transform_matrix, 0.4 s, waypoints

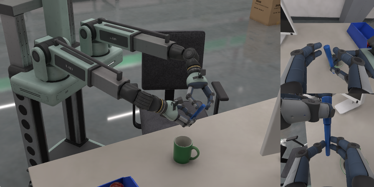R 738 -90 176, 60 64 -49, 57 -77 -30, 7, tips 0 -11 144, 12 13 146, -12 13 146. L 778 -83 246, 54 -67 -52, -75 -66 8, 29, tips 0 24 145, 12 -22 146, -12 -22 147. Camera 1134 -1211 975, -43 75 -50, 86 51 1
right matrix: 0.567 0.570 0.595 0.738 0.103 -0.765 0.635 -0.090 0.817 -0.299 -0.492 0.176; gripper: 0.007; thumb: 0.000 -0.011 0.144; index: 0.012 0.013 0.146; middle: -0.012 0.013 0.146
left matrix: 0.396 -0.746 0.536 0.778 -0.341 -0.661 -0.669 -0.083 0.853 0.082 -0.516 0.246; gripper: 0.029; thumb: 0.000 0.024 0.145; index: 0.012 -0.022 0.146; middle: -0.012 -0.022 0.147

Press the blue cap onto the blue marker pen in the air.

right matrix: 0.290 0.645 0.707 0.734 0.117 -0.757 0.642 -0.132 0.950 -0.104 -0.295 0.172; gripper: 0.000; thumb: 0.000 0.017 0.127; index: 0.012 -0.010 0.134; middle: -0.012 -0.012 0.133
left matrix: 0.399 -0.755 0.520 0.748 -0.463 -0.656 -0.596 -0.126 0.791 -0.003 -0.612 0.235; index: 0.012 -0.023 0.146
